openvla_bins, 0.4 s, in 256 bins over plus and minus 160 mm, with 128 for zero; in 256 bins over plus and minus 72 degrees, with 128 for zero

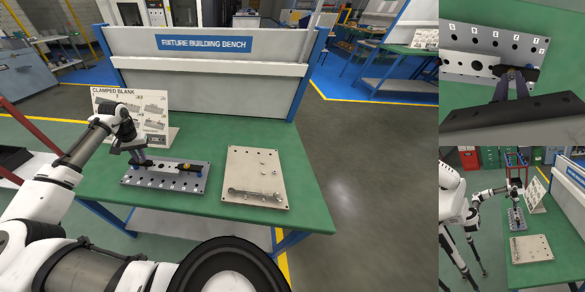R -336 52 625, 0 72 70, -97 17 -17, 16. Base. Head 8 44. Camera 555, 0 -72 -70

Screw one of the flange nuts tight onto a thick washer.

128 128 128 128 128 128 63 128 128 128 128 128
